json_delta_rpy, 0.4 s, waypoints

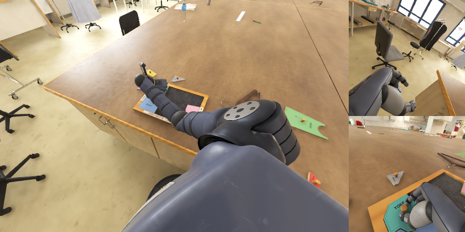R 628 -427 33, 42 -30 -86, -54 -84 3, 4, tips 16 32 124, 16 58 125, 6 45 63, -10 42 56, -22 42 51. L 468 424 247, 63 -62 -47, -66 -74 11, 23, tips 15 -20 124, 15 -73 125, 6 -44 74, -10 -40 66, -22 -39 60. Base. Camera 102 -49 594, 41 -39 -82, -69 -72 0

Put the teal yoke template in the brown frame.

{"right": {"position": {"x": 0.2, "y": 0.0, "z": 8.0}, "rotation": {"roll": -0.3, "pitch": -0.4, "yaw": 0.0}, "grip": 0.19, "thumb": {"thumb_x": -0.1, "thumb_y": -10.3, "thumb_z": 0.0}, "index": {"index_x": -0.8, "index_y": 13.4, "index_z": 0.0}, "middle": {"middle_x": 0.0, "middle_y": -1.5, "middle_z": 3.0}, "ring": {"ring_x": 0.5, "ring_y": -2.0, "ring_z": 2.5}, "little": {"little_x": 0.0, "little_y": -0.5, "little_z": 2.0}}, "left": {"position": {"x": 0.1, "y": 0.0, "z": 0.0}, "thumb": {"thumb_x": 0.3, "thumb_y": 0.1, "thumb_z": -0.6}, "index": {"index_x": -0.2, "index_y": -0.2, "index_z": 0.0}, "middle": {"middle_x": -0.1, "middle_y": -0.1, "middle_z": -0.5}, "ring": {"ring_x": 0.0, "ring_y": 0.0, "ring_z": 0.1}, "little": {"little_x": 0.2, "little_y": 0.0, "little_z": 0.1}}}
